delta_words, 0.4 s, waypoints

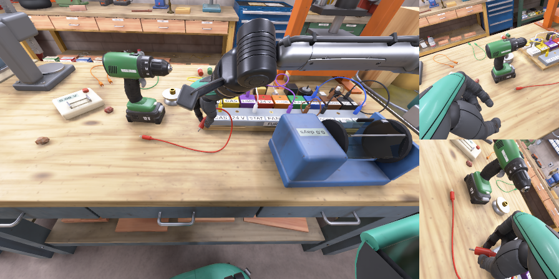R -6 270 321, 5 99 12, -65 -6 76, 3, tips 16 33 124, 16 56 125, 6 45 63, -10 43 56, -22 42 51. L -380 121 206, 48 88 -4, -7 -1 -100, 10, tips 15 -29 124, 15 -65 126, 7 -43 74, -10 -40 66, -22 -39 59. Base. Head -14 40. Camera 401, 2 73 68, 100 -3 0

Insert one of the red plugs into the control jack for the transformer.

R right 90 up 16 away 81 tipaway 15 cw 12 tipright 21 close 3t501512496i502489496m500500500r500500500l500500500 L down 1 tipaway 0 open 1t500500500i500501500m500500500r500500499l501500499 B500500500
